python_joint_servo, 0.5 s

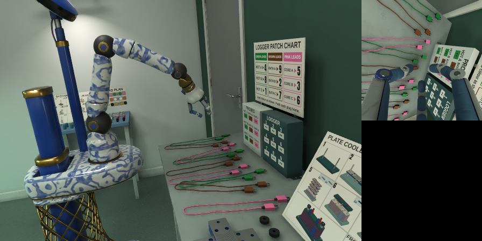R joints 20 10 15 112 23 34 -10, 563 9 244, 47 21 -85, 87 -25 42, 39, tips 0 -28 147, 24 13 146, -23 14 146. Torso joints 527. Base. Camera 257 -1191 547, 14 95 -26, 98 -18 -10
arm.servo_j([0.351, 0.167, 0.262, 1.948, 0.400, 0.587, -0.183])
arm.gripper.move(0.039)
arm.move_thumb(0.000, -0.028, 0.147)
arm.move_index(0.024, 0.013, 0.146)
arm.move_middle(-0.023, 0.014, 0.146)
torso.move(0.527)
base.move(0.000, 0.000, 0.000)

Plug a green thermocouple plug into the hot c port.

arm.servo_j([0.621, 0.347, 0.705, 2.101, 0.694, 0.022, 0.725])
arm.gripper.move(0.040)
arm.move_index(0.024, 0.014, 0.147)
arm.move_middle(-0.024, 0.014, 0.147)
